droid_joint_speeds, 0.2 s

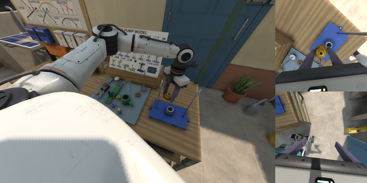R joints 145 74 -111 109 -64 115 -142, 337 -381 367, 0 0 -100, 0 -100 0, 128. L joints 96 35 -104 84 96 -81 26, 526 196 128, 0 1 -100, -37 -93 -1, 58. Torso joints 365. Base. Head 45 46. Camera 128 57 555, 50 49 -71, 70 -71 0

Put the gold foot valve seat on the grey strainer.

[0.01, -0.01, 0.01, -0.01, 0.01, 0.01, 0.00, 0.00, -0.21, -0.26, -0.07, 0.12, -0.16, 0.24, 0.38, 0.63, -0.006, 0.000, 0.000, 0.00, 0.00, 0.00]
